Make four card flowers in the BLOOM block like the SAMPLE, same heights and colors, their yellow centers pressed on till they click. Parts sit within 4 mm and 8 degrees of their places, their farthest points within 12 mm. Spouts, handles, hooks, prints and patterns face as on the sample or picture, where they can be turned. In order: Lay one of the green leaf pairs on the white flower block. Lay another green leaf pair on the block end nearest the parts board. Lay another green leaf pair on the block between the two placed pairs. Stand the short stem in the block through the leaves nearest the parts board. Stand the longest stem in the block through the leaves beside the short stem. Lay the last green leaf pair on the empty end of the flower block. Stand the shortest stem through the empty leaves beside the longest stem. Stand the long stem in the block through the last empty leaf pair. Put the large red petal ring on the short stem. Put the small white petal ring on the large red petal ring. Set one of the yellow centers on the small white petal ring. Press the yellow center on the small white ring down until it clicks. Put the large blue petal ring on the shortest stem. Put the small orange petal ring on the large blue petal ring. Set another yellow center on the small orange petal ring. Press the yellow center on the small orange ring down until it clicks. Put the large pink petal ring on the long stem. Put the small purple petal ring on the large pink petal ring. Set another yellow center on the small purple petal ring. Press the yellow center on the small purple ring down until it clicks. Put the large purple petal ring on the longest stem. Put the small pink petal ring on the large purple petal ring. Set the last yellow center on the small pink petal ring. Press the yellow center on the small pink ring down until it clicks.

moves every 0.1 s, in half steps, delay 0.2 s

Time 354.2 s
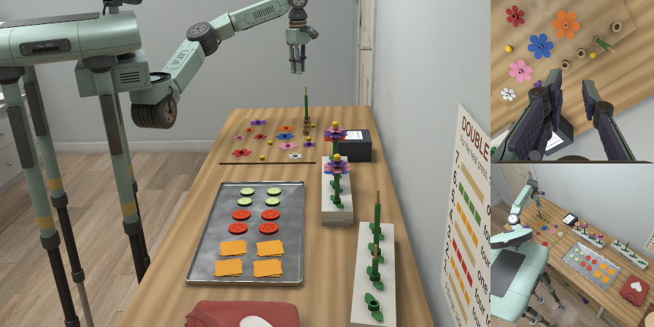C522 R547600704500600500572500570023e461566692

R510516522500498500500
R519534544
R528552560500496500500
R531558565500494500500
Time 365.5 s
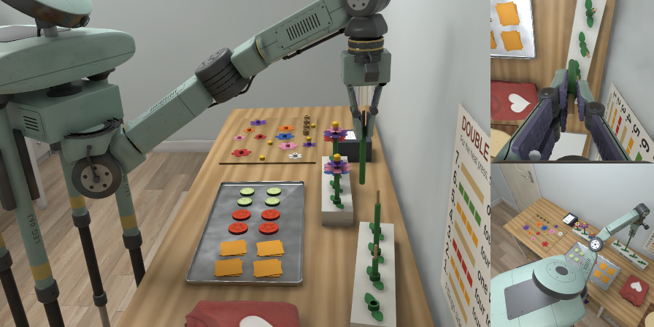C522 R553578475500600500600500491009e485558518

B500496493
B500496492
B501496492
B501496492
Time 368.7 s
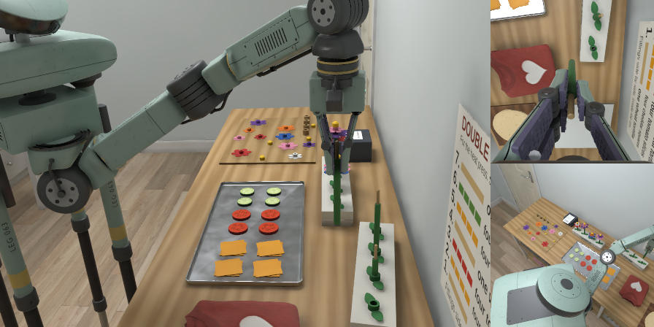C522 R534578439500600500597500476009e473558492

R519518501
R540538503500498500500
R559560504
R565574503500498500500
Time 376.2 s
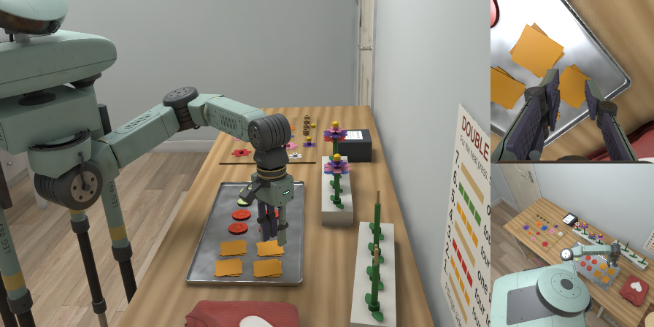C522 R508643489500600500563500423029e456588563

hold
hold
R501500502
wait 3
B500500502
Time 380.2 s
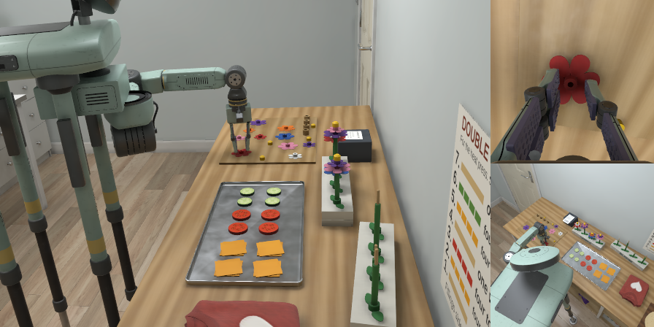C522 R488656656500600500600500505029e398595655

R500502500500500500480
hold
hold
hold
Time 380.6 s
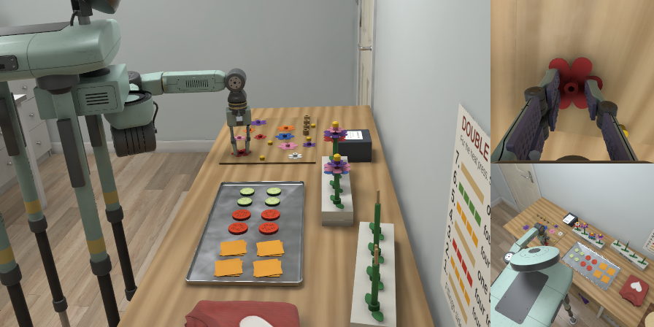C522 R488656656500600500600500505025e398595655

hold
hold
hold
hold
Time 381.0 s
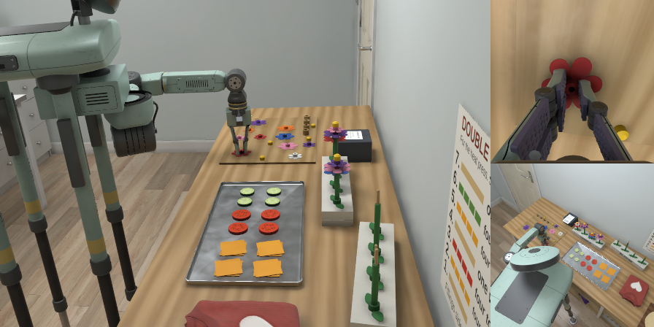C522 R488657656500600500600500505013e398595655

R501470497
R504438491
R512416475
R523414458500498500500
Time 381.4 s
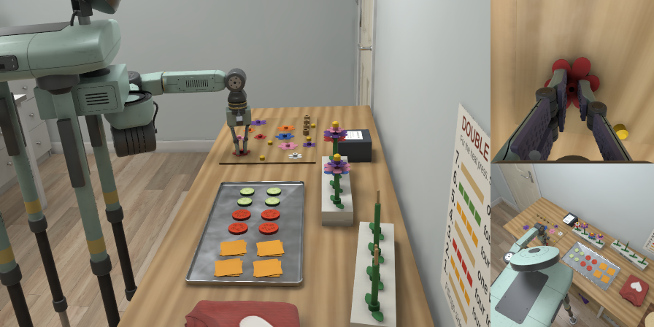C522 R489652656500600500600500505012e398591655

R532422437
R538440420498498501500
R544456410498498501500
R548468405500496500500
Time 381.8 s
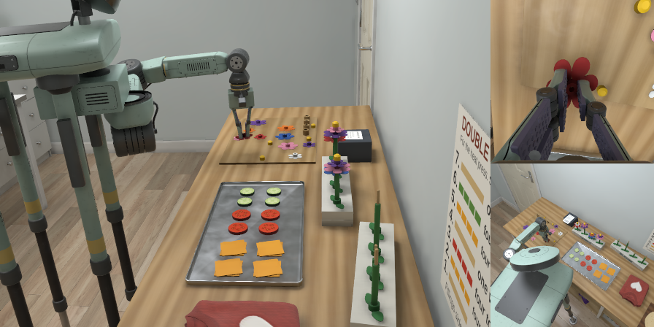C522 R493637648500600500600500506011e403584654

R548474403
R548474401500498500500
R548476403497498499500
R548478405497496499500
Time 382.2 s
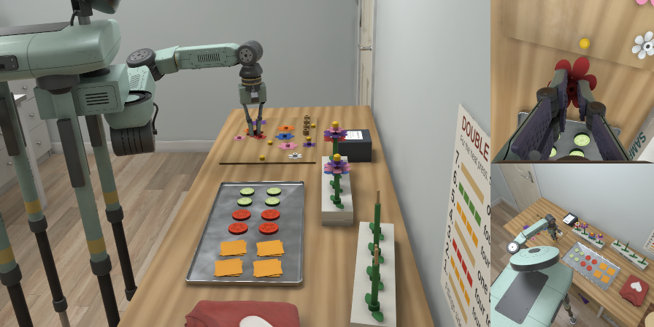C522 R504628625500600501600500508011e421575653

R548476403e585484481
R548476403500498500500e591498480
R548474403500496500500e592496472
R548476403e586482462
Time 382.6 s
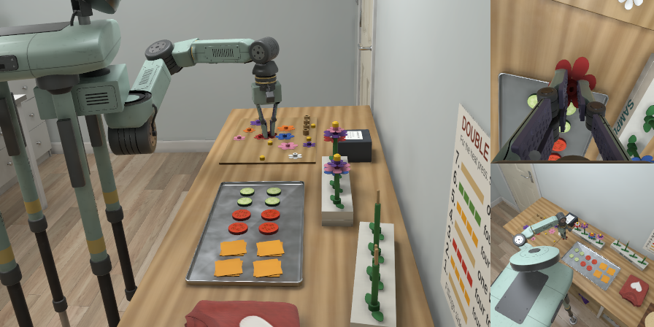C522 R513624607500600500600500510010e434571650

R548474401499498498500e585480456
R548476403499498498500e590502456
R548476403499496498500e591506450
R547478406
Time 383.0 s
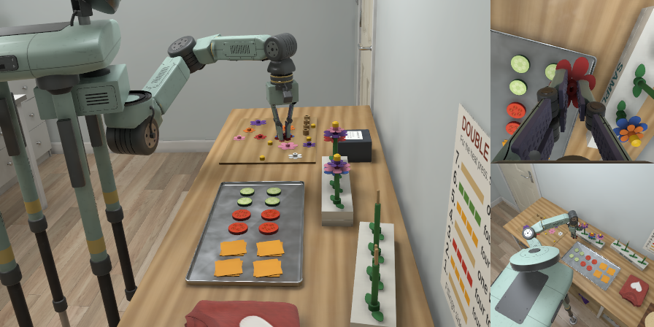C522 R525617583500600500599500512010e459569639

R548474403500498500500
R548474403500496500500
R548476403499496498500
R548476403
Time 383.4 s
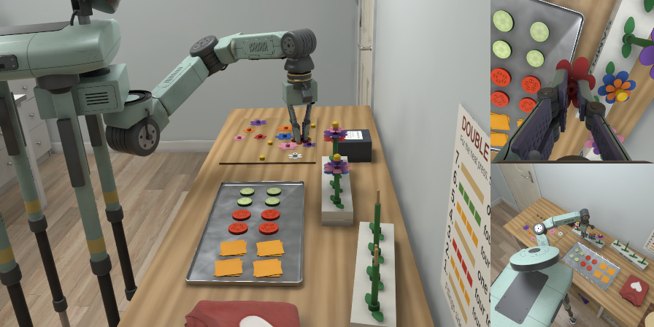C522 R534613565499600500599500514010e472567629

R549476402499498498500
R549476402499496498500
R548476403
R548478403499498498500
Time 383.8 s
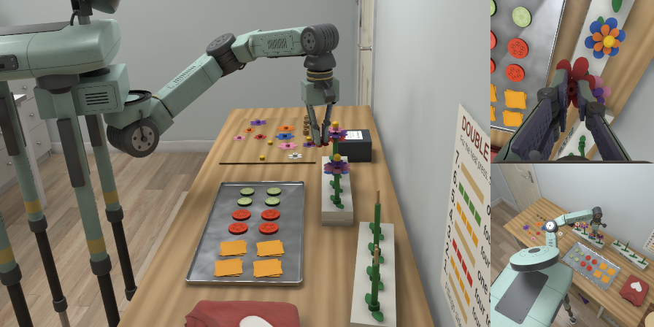C522 R544607544499600500599501517010e486564611

R548488405499496498500
R550504404
R542536418501498497500
R532564437
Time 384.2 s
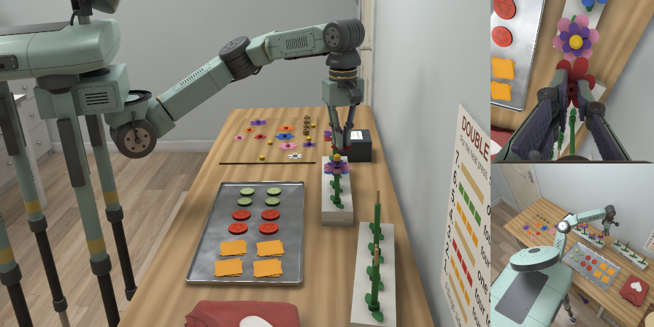C522 R555603521499600500598501519010e498565582

R520568466
R509554488
R503532501
hold
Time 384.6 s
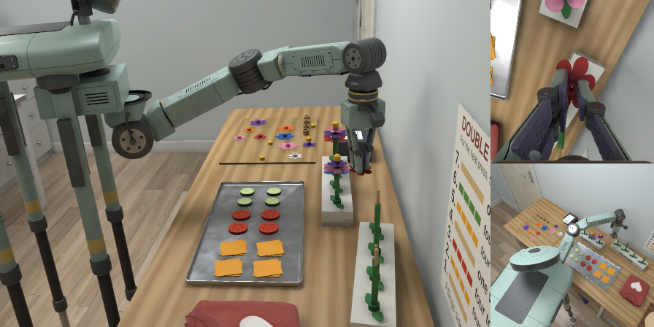C522 R561613509500600500598500520010e501570574

hold
hold
R515502473500498500500
R531504449
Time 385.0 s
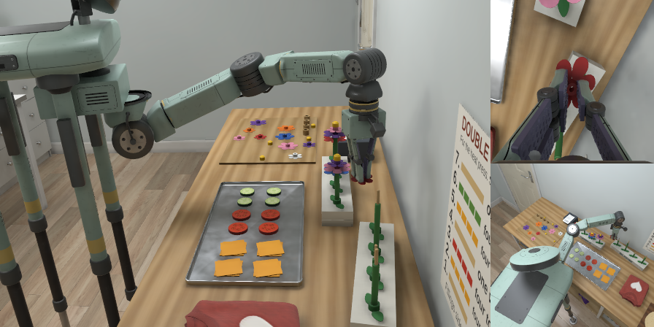C522 R561617509500600500598500520010e502572576

R535514442
R526518456500500500500
R516512475
hold
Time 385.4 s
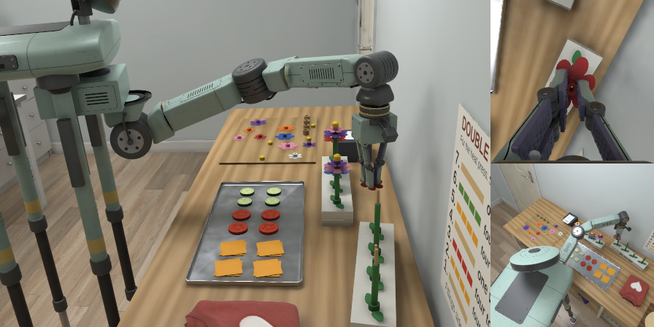C522 R567619500500600500598500521010e503576560

hold
hold
R499500498
hold
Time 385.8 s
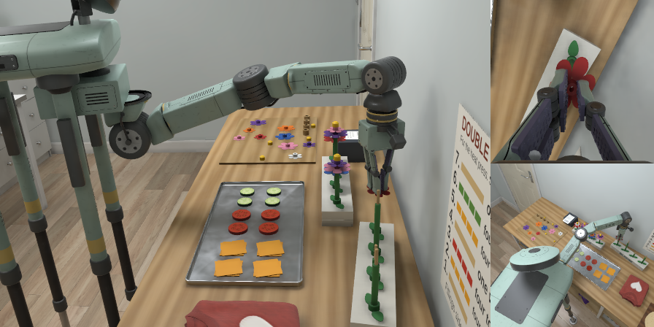C522 R568620498500600500598500521010e503576558

R499500498
R501498497
hold
hold
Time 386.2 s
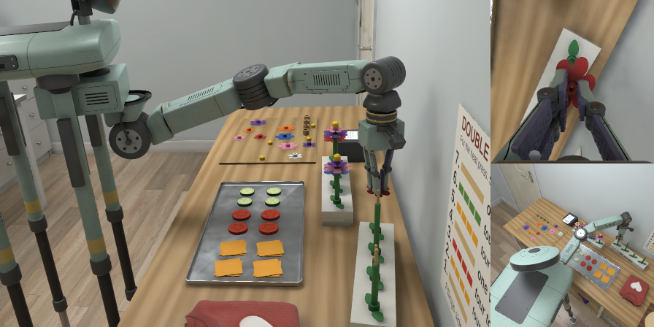C522 R568620498500600500598500521010e503576558

hold
R498506501
R498510501
R501510502
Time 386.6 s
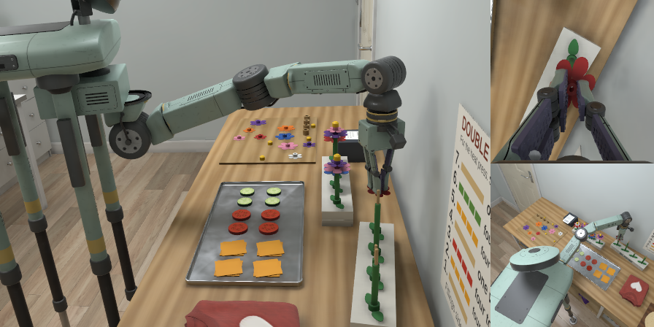C522 R568620498500600500598500521010e503576558

R501512502
hold
hold
hold
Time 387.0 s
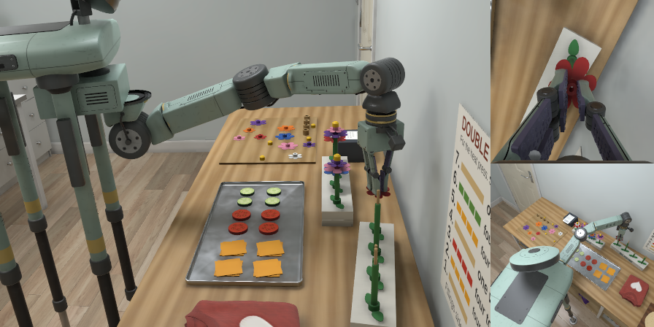C522 R568621498501600500598500521011e503577559

hold
R501512502
hold
hold
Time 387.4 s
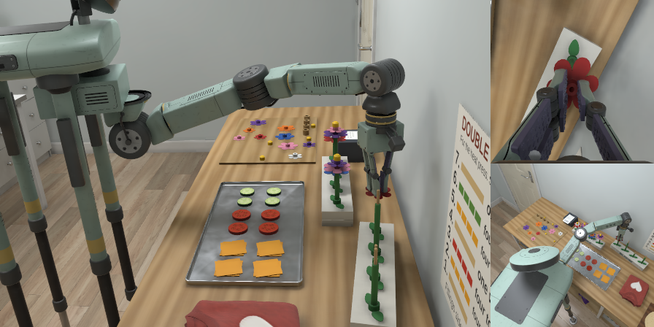C522 R568622498500600500598500521011e503577559

hold
hold
hold
hold
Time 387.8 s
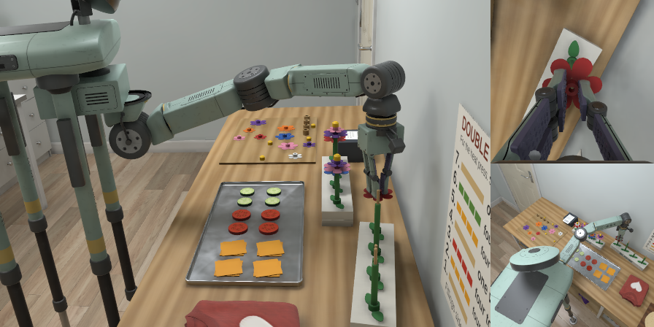C522 R568622498500600500598500521013e504577559

hold
R501500502
hold
hold
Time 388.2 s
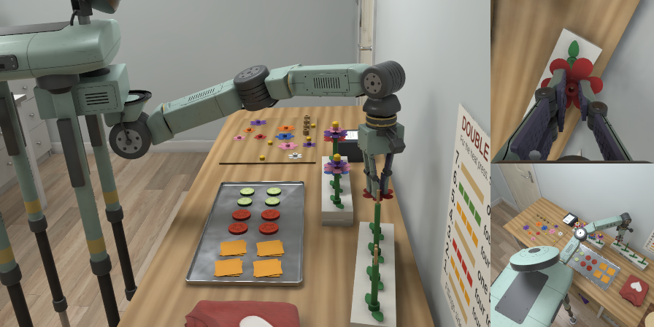C522 R568622498500600500598500521013e504577560

hold
R500502500
R500506500
R500510500
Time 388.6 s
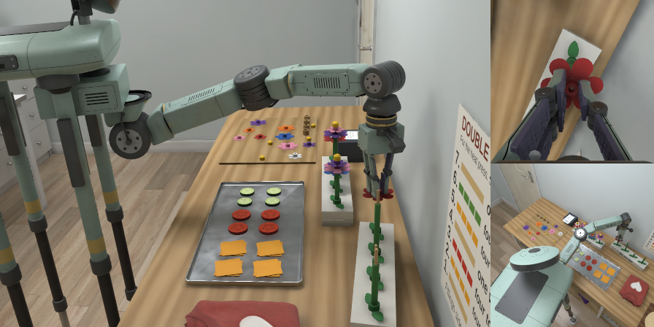C522 R568622498500600500598500521013e504577560

R500510500
R500510500
R500510500
R500510500
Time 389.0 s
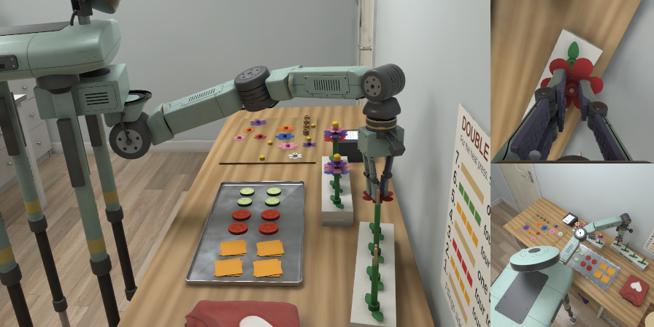C522 R568624498500600500598500521013e504578560

R500510500
R499510498
R499510498
R500510500
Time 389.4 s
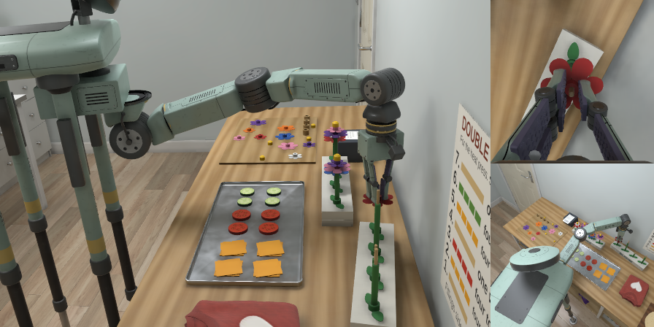C522 R568626498500600500598500521013e504579561

R501510502
hold
R500502500
R500500500500502500513
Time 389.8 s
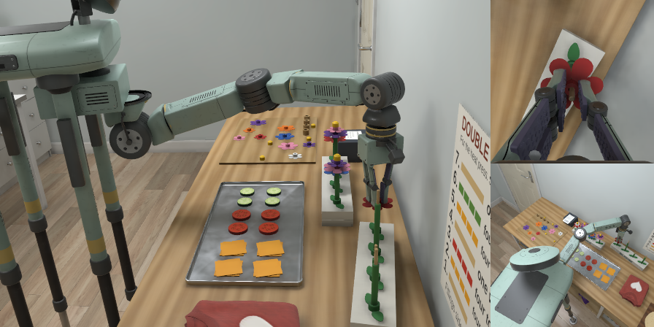C522 R568629498500600500598500521013e504580561

hold
R500502500500500500500
R500502500
hold
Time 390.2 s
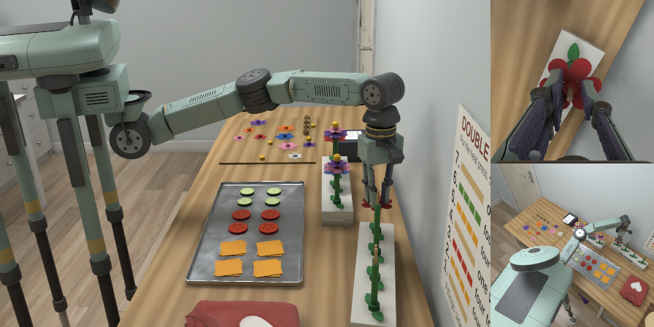C522 R568628498500600500598500520026e504580561

hold
hold
hold
hold
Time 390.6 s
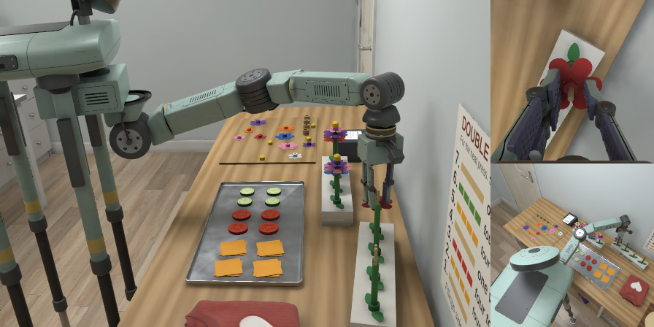C522 R568628498500600500598500520027e504580561

hold
hold
R498472501500500500503
R492440507
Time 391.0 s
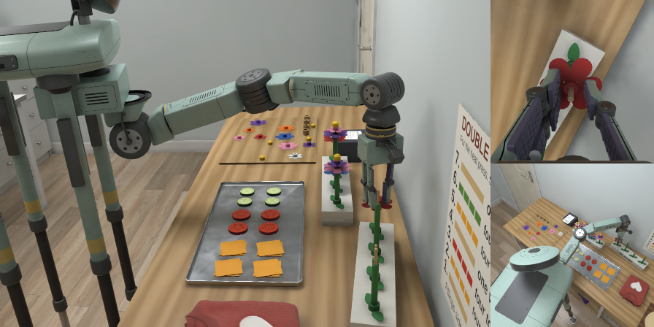C522 R568628498500600500598500520027e504580561

R470422521
R449426537500502500500
R431448554
R415476562501504502500
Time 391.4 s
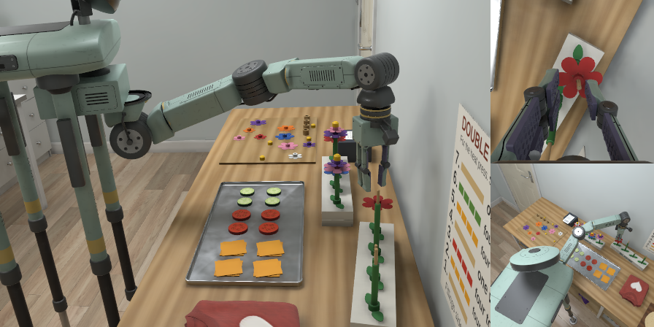C522 R564616501500600500598500520030e503574563

R411502567
R411512571499504503500e474504615
R420516578e473516608
R431520586499502503500e464514606
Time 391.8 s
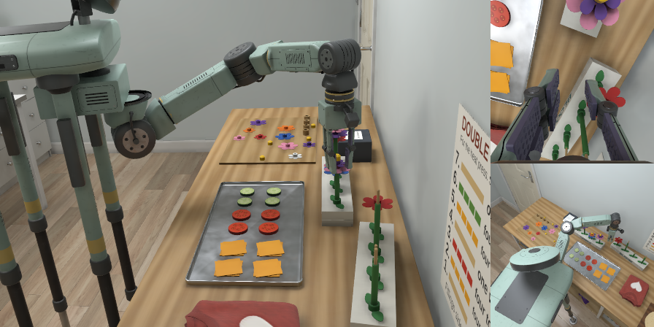C522 R544612516501600500599499517030e496567592

R444520597501504502500e457510601
R458520603
R474522610
R487522610499504503500
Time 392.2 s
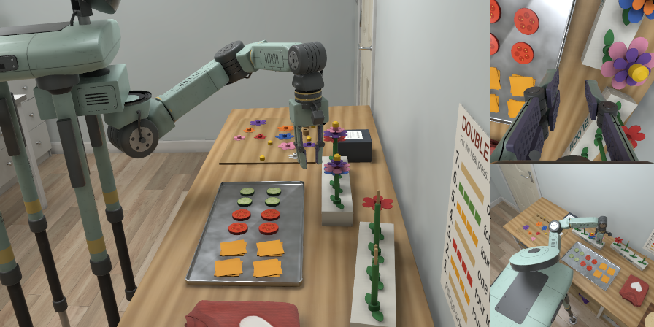C522 R532616536501600500599499515030e487570614

R499520610
R504520612501504502500
R504520612e442508557
R504520612501504502500
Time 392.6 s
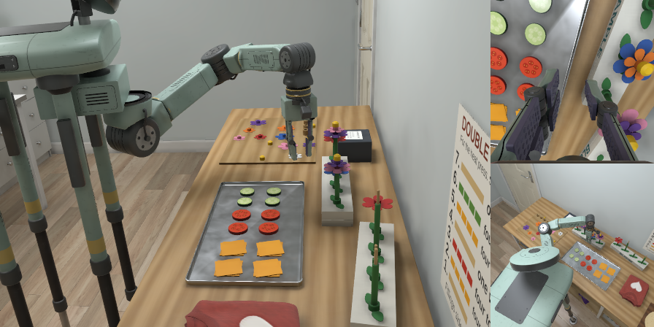C522 R531620556501600499599500513030e479574627

R505520609
R507522613503504501500
R506520611
R504518612500502500500
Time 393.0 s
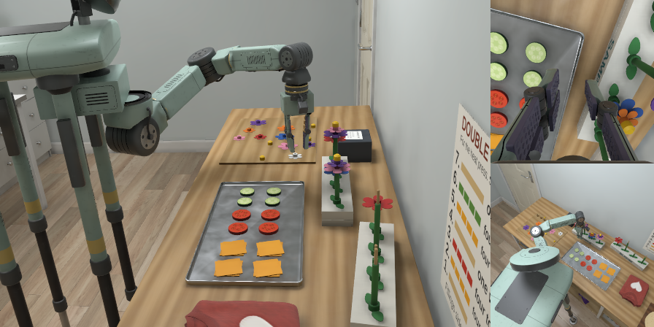C522 R531625580500600499599500511030e466578639

R504520612500502500500
R506520611502504499500
R505520609502504499500
R504520607
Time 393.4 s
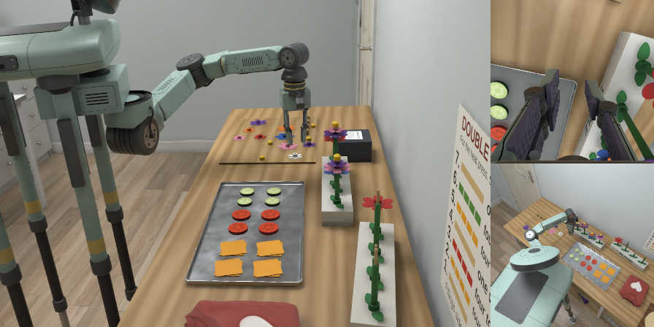C522 R533629607500600499600500508030e453584648

R505528609500502500500
R505536602502504499500
R505554593
R504566573503502501500
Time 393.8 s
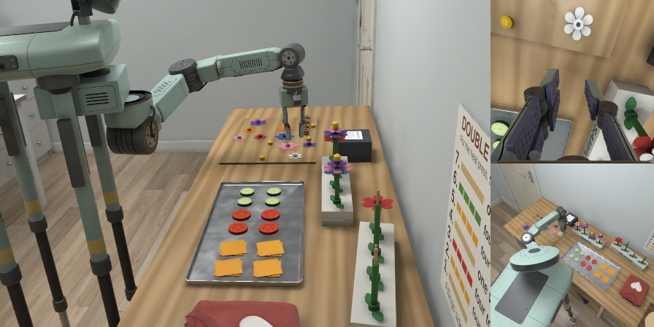C522 R533635630500600499600500505030e447589652

R503566544
R502554520
R500530504
hold
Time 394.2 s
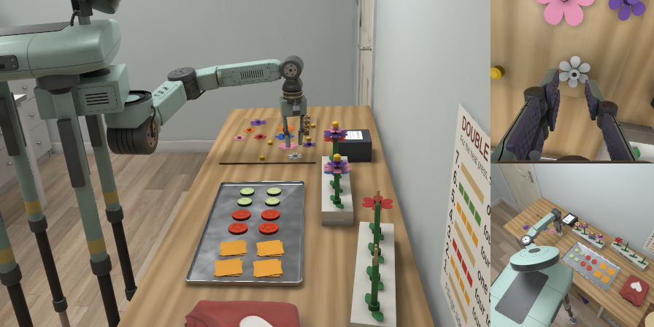C522 R534647641499600500600501504030e445594653

hold
hold
R502516499
R504530500
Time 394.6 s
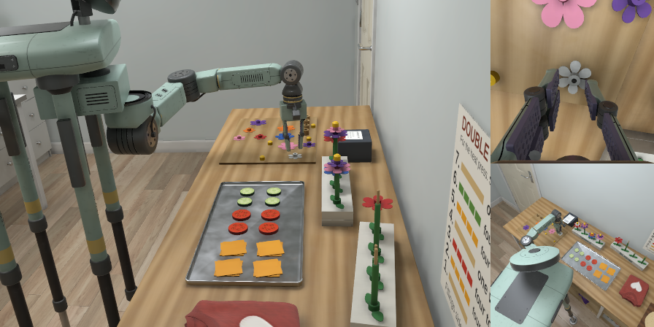C522 R534650641500600500600500504030e445596653

R504534498
R502526499499500498500
R500514500
hold
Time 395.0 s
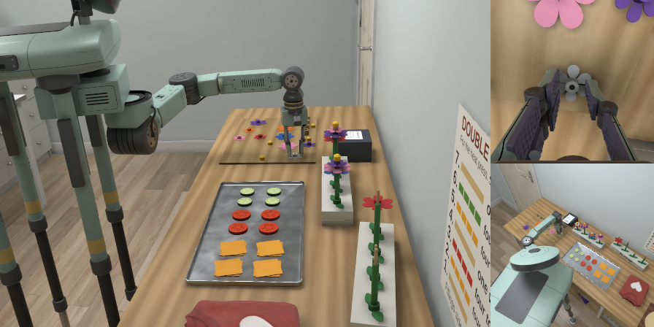C522 R535656641500600500600500504030e445599653

hold
R500500500500500500490
R500500500500500500490
R500500500500500500490
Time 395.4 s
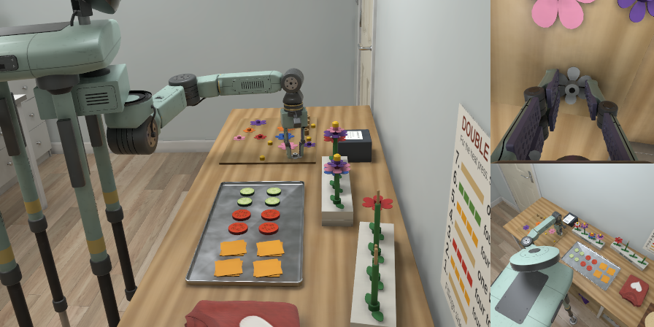C522 R534656641500600500600500504030e445600654

R500500500500500500485
hold
hold
hold
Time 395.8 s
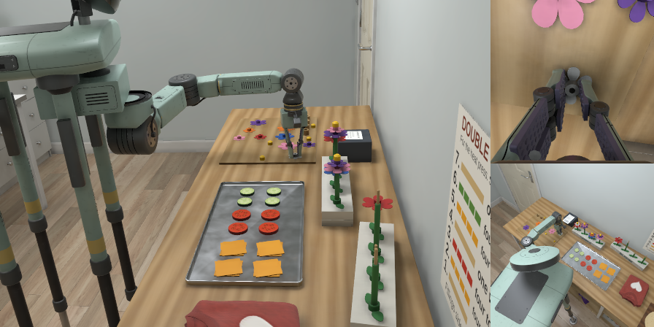C522 R534656641500600500600500504014e445600654

hold
R500500500500500500496
R500500500500500500505
hold
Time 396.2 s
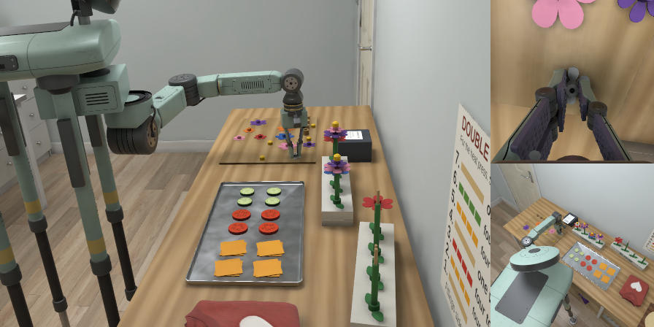C522 R534656641500600500600500504013e445600654

hold
R500470500
R500436496
R500408487500502500500
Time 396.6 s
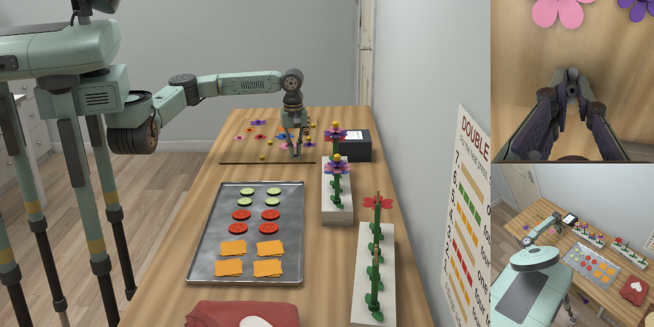C522 R534656641500600500600500504011e445600654

R501398472500504500500
R500400450500508500500
R497416428499510503500
R498438408499514503500
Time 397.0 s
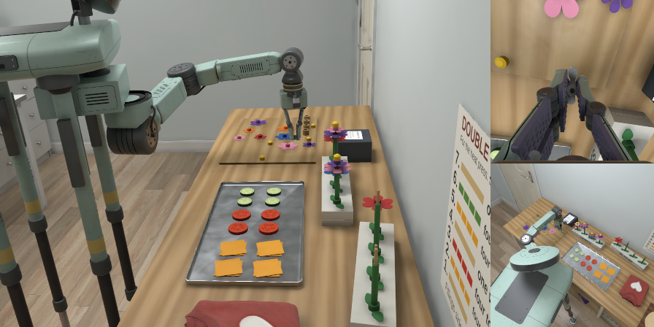C522 R534634635501600500600499501010e446588651

R498456396500516500500
R497468390500516500500
R497474390498516501500
R498476387498518501500
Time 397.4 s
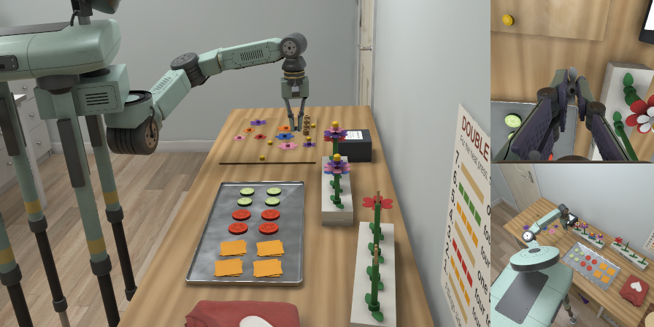C522 R534623614500600501600500491010e452581648

R499476386498518501500
R501476390500516500500
R504476386498516501500
R511476387498518501500
